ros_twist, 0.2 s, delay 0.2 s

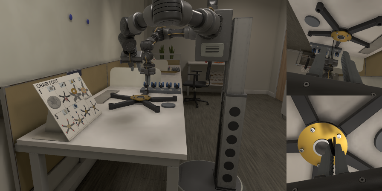R 476 -169 146, -1 0 -100, -99 10 1, 5. L 450 267 306, 0 -71 -71, 100 0 0, 30. Base. Camera 142 1365 429, 23 -94 -24, -97 -24 0

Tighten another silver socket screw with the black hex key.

right_twist: {linear: {x: 0.028, y: -0.017, z: 0.007}, angular: {x: 0.04, y: 0.01, z: 1.65}}
right_gripper: {position: 0.000}
left_twist: {linear: {x: 0.000, y: 0.000, z: 0.000}, angular: {x: 0.00, y: 0.00, z: 0.00}}
left_gripper: {position: 0.030}
cmd_vel: {linear: {x: 0.000, y: 0.000}, angular: {z: 0.00}}
